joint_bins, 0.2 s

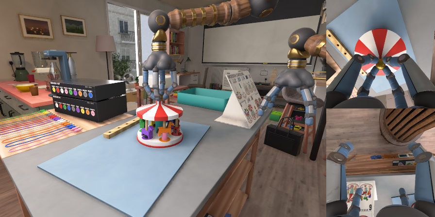R joints 50 -19 -74 118 -20 -111 -74, 408 11 130, 0 0 -100, 0 100 0, 195, tips 0 -110 179, 109 0 179, 0 109 179, -109 0 179. L joints -20 70 110 115 -63 -81 -25, 447 542 195, 0 0 -100, -24 -97 0, 23, tips 0 22 178, 22 0 178, -1 -21 178, -21 0 179. Torso joints 548. Base. Camera -259 548 346, 96 -3 -28, -3 -100 0

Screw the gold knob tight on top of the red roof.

128 128 127 128 128 127 128 255 128 128 128 128 128 128 128 128 128 128 128 128 123 114 119 128 135 115 54 12 128 128 128 128 128 128 128 128 128 128 128 128 127 128 128 128
